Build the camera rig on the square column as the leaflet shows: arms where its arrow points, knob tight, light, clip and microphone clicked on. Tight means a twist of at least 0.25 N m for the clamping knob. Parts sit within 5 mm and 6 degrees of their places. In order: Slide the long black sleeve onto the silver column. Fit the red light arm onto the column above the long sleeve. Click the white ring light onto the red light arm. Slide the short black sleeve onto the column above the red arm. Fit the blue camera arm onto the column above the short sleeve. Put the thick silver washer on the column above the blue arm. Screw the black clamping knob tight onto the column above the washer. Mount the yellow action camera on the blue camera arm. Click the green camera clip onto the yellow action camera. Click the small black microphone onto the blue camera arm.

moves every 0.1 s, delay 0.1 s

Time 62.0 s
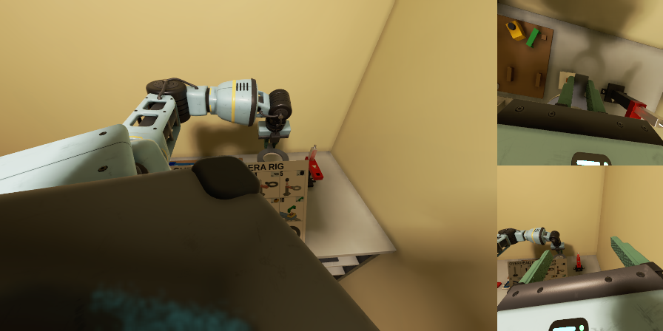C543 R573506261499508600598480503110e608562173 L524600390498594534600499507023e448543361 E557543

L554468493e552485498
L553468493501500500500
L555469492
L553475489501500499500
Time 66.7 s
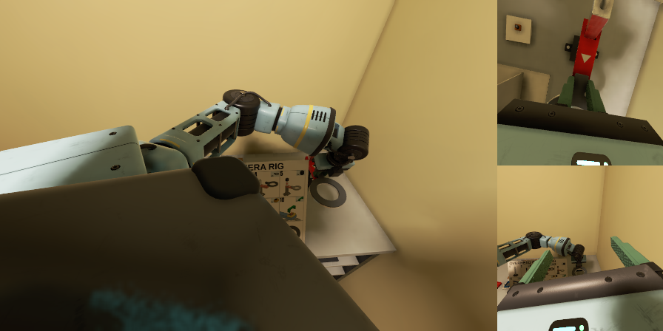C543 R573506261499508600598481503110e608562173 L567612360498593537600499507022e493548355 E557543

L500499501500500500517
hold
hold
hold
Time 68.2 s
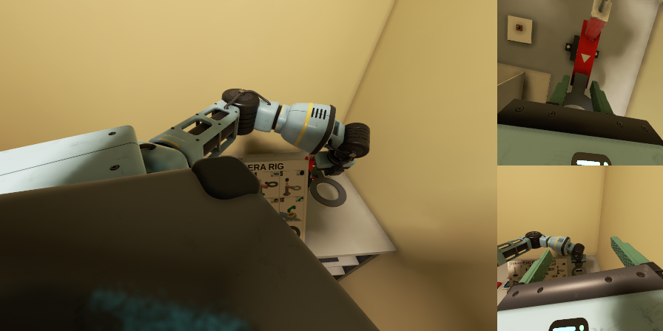C543 R573506261499508600598480503110e608562173 L567610359498593536600499507039e492548354 E557543

L500462495
L498457495e498477500
L494459497499500500508
L477471505
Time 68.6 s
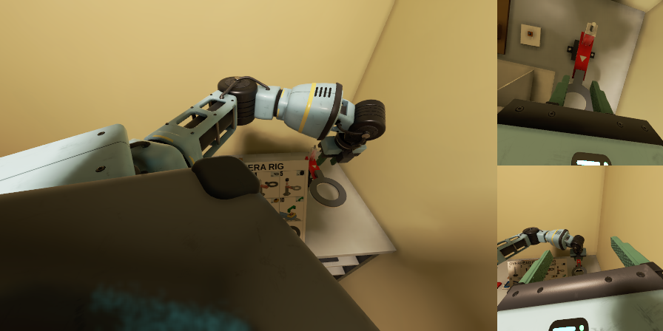C543 R573506261499508600598480503110e608562173 L566593357499593536600499507041e492541355 E557543

L458487515499499500500
L447495521499498500500
L443499522
L444503519499499500500
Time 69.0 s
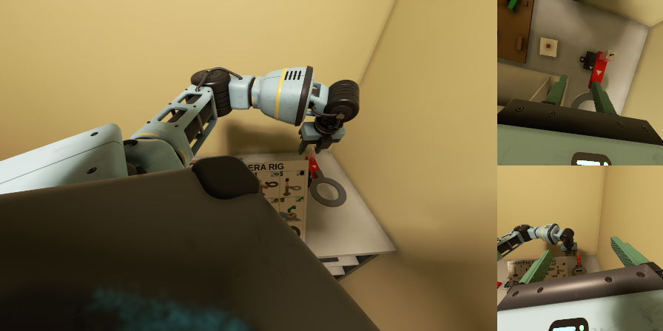C543 R573506261499508600598480503110e608562173 L545587365498594535600498509047e470538361 E557543

L443505517499498500500
L442508514
L442511511499498501500
L441515508
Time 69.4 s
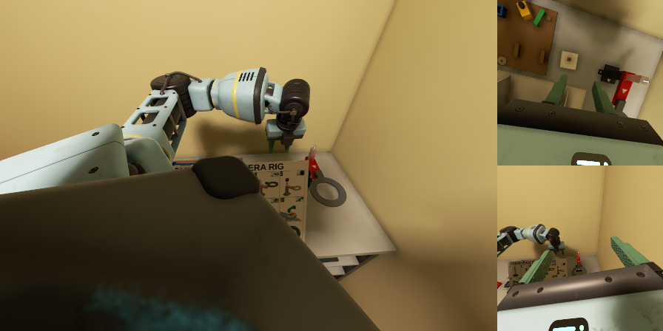C543 R573506261499508600598480503110e608562173 L523590371498594534599498510047e450540361 E557543

L443517506499498500500
L443519504
L443520503499499500500
L443520503499499501500
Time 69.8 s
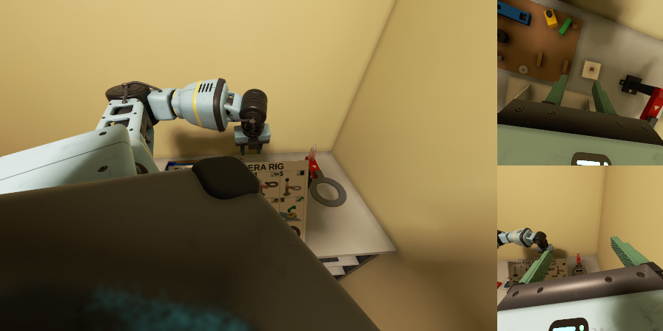C543 R573506261499508600598480503110e608562173 L495599373497594533599498513047e419545352 E557543

L443519503499498501500e448507467
L443519502499498500500e451507462
L443519502499498500500e455506459
L443519503e461501458
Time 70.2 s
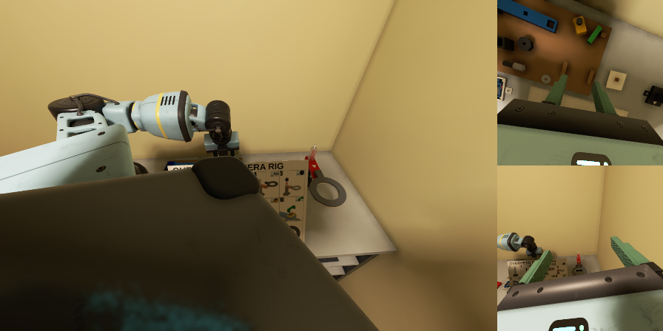C543 R573506261498508600598480503110e608562173 L473606374497595532599499515047e403547340 E557543

L442521503499498500500e465500456
L443519503499498500500e470499457
L442519503e475498458
L442519503499499500500e479498460
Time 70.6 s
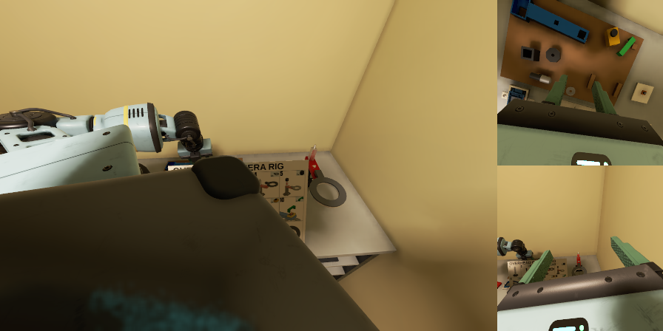C543 R573506261499508600598480503110e608562173 L448615376496595530599499517047e387547322 E557543

L444519502499498500500
L446518502
L449517503500499500500
L462513502500499500500e495502483
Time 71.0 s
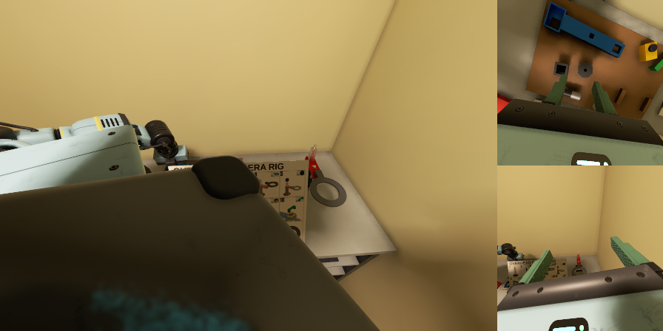C543 R573506261499508600598480503110e608562173 L424623377495596529598499519047e380545306 E557543

L477508501
L490503501
hold
L500500500
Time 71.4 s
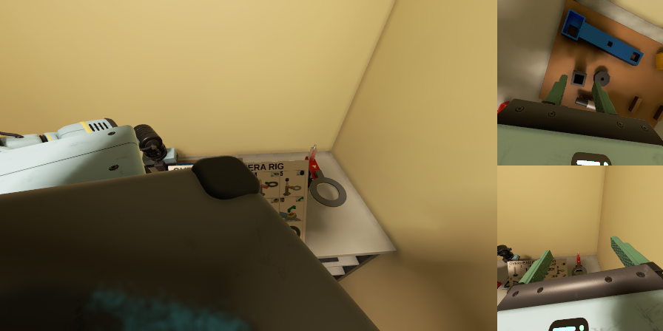C543 R573506261499508600598480503110e608562173 L415626377495596529598499520047e378545301 E557543

hold
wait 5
L500499501
hold
hold
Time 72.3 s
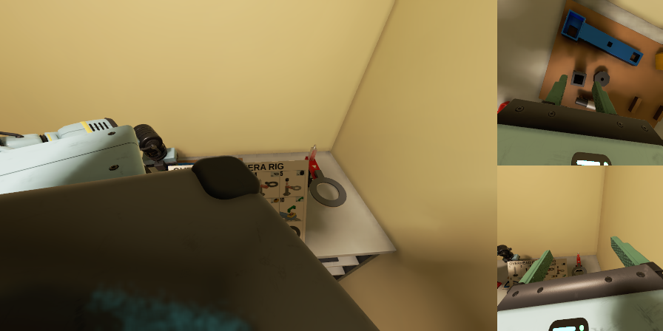C543 R573506261499508600598480503110e608562173 L415626378495595529598499520047e378545301 E557543

hold
L500507500
L500515501
L500524501
L500529500
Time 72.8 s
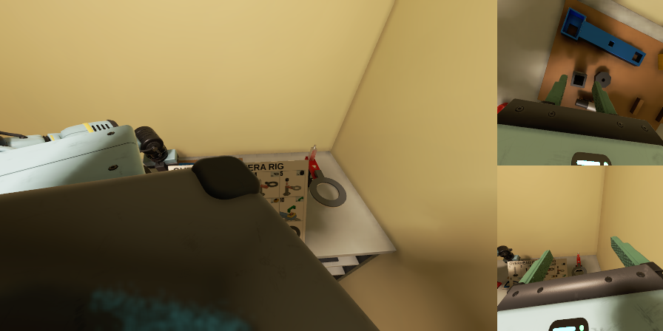C543 R573506261499508600598480503110e608562173 L415629378495595529598499520047e378546302 E557543

L500526500e503512507
L500519500
L500512500
L501508499
